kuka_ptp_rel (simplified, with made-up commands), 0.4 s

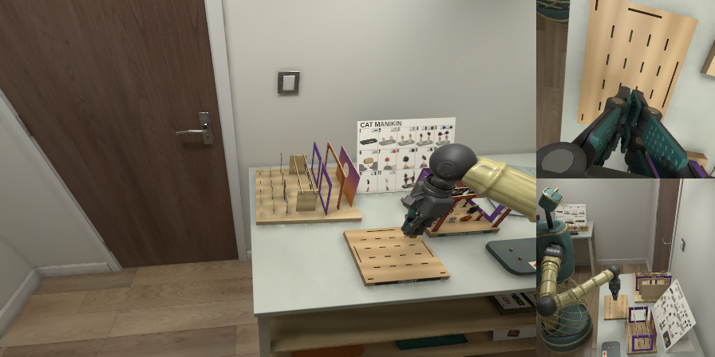R joints 165 94 19 126 -91 -94 -47, 514 -502 137, 1 1 -100, 99 -15 0, 2. Torso joints 612. Base. Camera 135 -17 674, 78 -13 -61, -16 -99 0

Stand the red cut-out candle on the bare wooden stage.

PTP_REL {A1 -7.95, A2 12.62, A3 10.85, A4 1.59, A5 -7.93, A6 -7.80, A7 -9.75}
GRIP(0.3)
SET_base({forward 0.0, left 0.0, turn_left 0.04})
